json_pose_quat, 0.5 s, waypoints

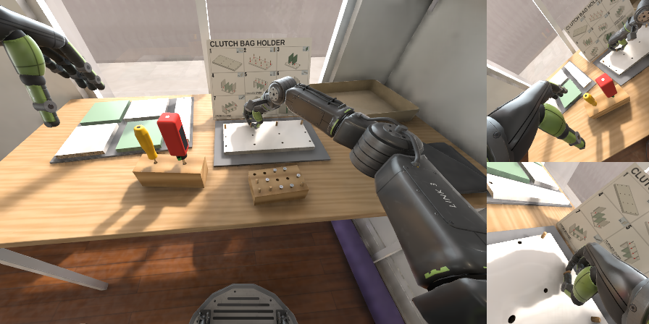R 690 -30 29, 6 5 -100, 81 58 8, 0, tips 17 36 106, 19 54 108, 7 44 63, -10 43 56, -22 42 51. L 382 281 305, 0 0 -100, -100 0 0, 96, tips 15 12 123, 21 -106 124, 4 -106 125, -13 -107 122, -28 -104 102. Base. Head 0 47. Camera 101 2 455, 68 0 -73, 0 -100 0
{"right": {"position": [0.690, -0.030, 0.029], "rotation": [0.018, 0.459, 0.888, 0.035], "gripper": 0.000, "thumb": [0.017, 0.036, 0.106], "index": [0.019, 0.054, 0.108], "middle": [0.007, 0.044, 0.063], "ring": [-0.010, 0.043, 0.056], "little": [-0.022, 0.042, 0.051]}, "left": {"position": [0.382, 0.281, 0.305], "rotation": [0.002, 0.707, -0.707, 0.000], "gripper": 0.096, "thumb": [0.015, 0.012, 0.123], "index": [0.021, -0.106, 0.124], "middle": [0.004, -0.106, 0.125], "ring": [-0.013, -0.107, 0.122], "little": [-0.028, -0.104, 0.102]}, "base": [0.000, 0.000, 0.000], "head": [0.001, 0.823]}

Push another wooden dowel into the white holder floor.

{"right": {"position": [0.685, -0.030, 0.064], "rotation": [0.015, 0.456, 0.889, 0.033], "gripper": 0.009, "thumb": [0.017, 0.030, 0.106], "index": [0.018, 0.063, 0.107], "middle": [0.007, 0.043, 0.068], "ring": [-0.010, 0.041, 0.059], "little": [-0.022, 0.040, 0.054]}, "left": {"position": [0.382, 0.281, 0.306], "rotation": [0.001, 0.707, -0.707, 0.000]}, "base": [-0.001, 0.001, 0.001], "head": [-0.001, 0.822]}
